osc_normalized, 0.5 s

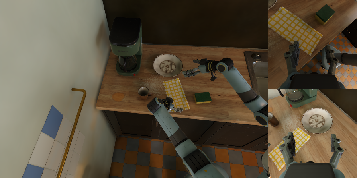R 685 -250 141, 74 20 -64, 26 -97 1, 104. L 567 -36 59, -8 -67 -73, -99 -6 16, 80. Camera 311 402 1034, 45 -27 -85, -61 -79 -6

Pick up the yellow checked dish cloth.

[0.000, 0.000, 0.000, 0.000, 0.000, 0.000, -1.00, -0.003, -0.169, -0.113, 0.000, 0.000, 0.000, -0.54]
